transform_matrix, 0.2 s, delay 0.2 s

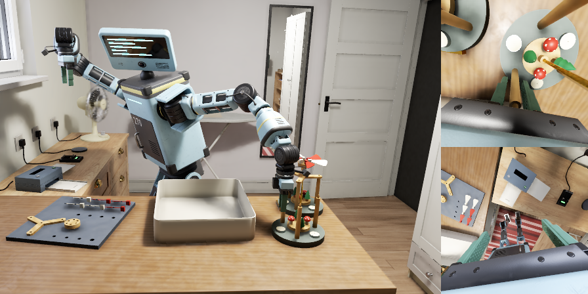R 412 -132 490, 0 0 -100, 0 -100 0, 110. L -131 780 89, 0 0 -100, 58 82 0, 29. Base. Camera 809 1664 666, -56 -78 -27, -82 58 3
right matrix: 1.000 0.002 -0.001 0.412 0.002 -1.000 0.000 -0.132 -0.001 0.000 -1.000 0.490; gripper: 0.110
left matrix: -0.817 0.577 -0.002 -0.131 0.577 0.817 0.003 0.780 0.003 0.002 -1.000 0.089; gripper: 0.029
base: 0.000 0.000 0.000

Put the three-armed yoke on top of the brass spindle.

right matrix: 1.000 0.002 -0.001 0.412 0.002 -1.000 0.001 -0.132 -0.001 -0.001 -1.000 0.490
left matrix: -0.807 0.590 -0.002 -0.106 0.590 0.807 0.004 0.762 0.005 0.002 -1.000 0.112
